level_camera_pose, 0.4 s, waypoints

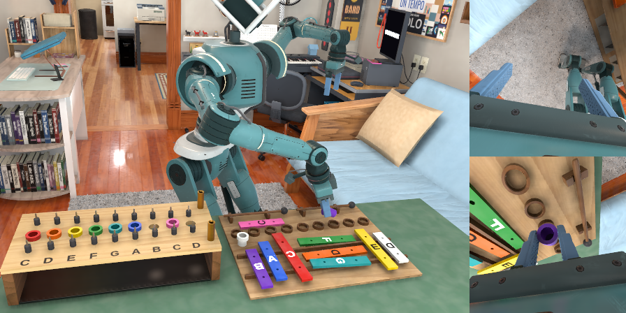R 316 634 1060, 33 93 14, -7 -12 99, 31. L 428 410 1644, 0 100 0, -51 0 -86, 110. Base. Camera 704, 3 41 91, 100 -6 0
R579659515533593514493488599031 L607603661500600500449500414110 B500500500

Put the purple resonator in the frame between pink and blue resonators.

R578657517508599515509484598025 L607602661
